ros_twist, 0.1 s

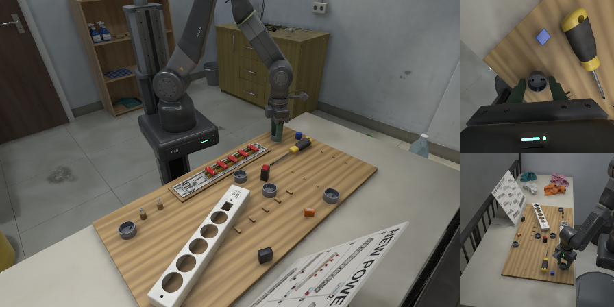R 362 266 37, 0 0 -100, 92 -39 0, 49. Base. Camera 1012 -306 556, -71 41 -58, 52 86 -3

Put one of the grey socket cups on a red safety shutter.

twist: {linear: {x: 0.000, y: 0.000, z: -0.007}, angular: {x: -0.02, y: 0.01, z: 0.01}}
gripper: {position: 0.000}
cmd_vel: {linear: {x: 0.000, y: 0.000}, angular: {z: 0.00}}
